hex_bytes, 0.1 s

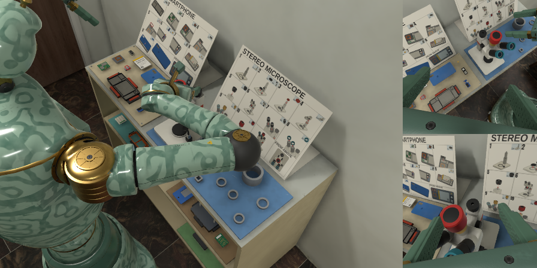R -53 830 822, 32 56 77, 93 0 -38, 80. L -304 642 965, 61 79 3, -13 14 -98, 110. Base. Camera 1139, 0 80 61, 100 0 0

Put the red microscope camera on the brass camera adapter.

81E8DA7BC774804867464800800800800800800000800800800
